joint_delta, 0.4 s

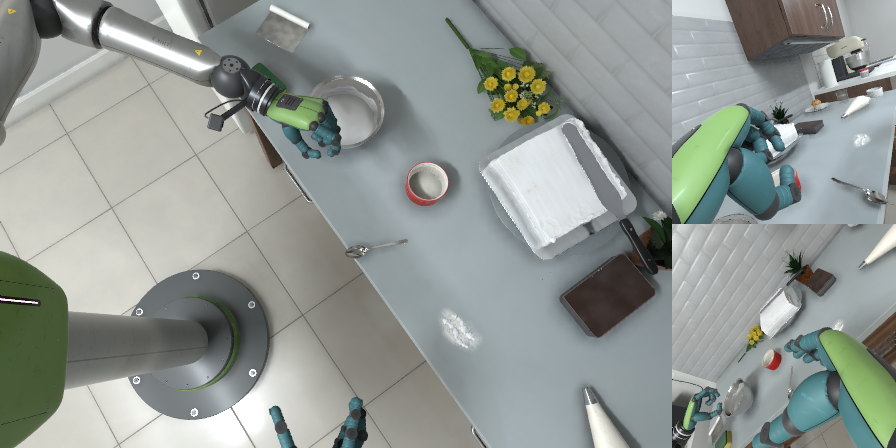R joints 11 27 -1 119 74 -62 63, 502 -122 281, 0 99 -15, 97 -3 -23, 96, tips 15 -12 123, 21 106 124, 4 106 125, -13 107 122, -28 104 102. L joints 13 72 -31 105 -15 11 100, 551 299 186, 45 -56 -70, -74 21 -64, 8, tips 18 -30 106, 18 -64 108, 6 -43 74, -10 -40 66, -22 -39 60. Camera 549 -17 969, 1 23 -97, 100 -9 -2

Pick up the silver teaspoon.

R500500501500501500500500 L811467198415269586677499t500500500i500500500m500500501r500499500l500500500
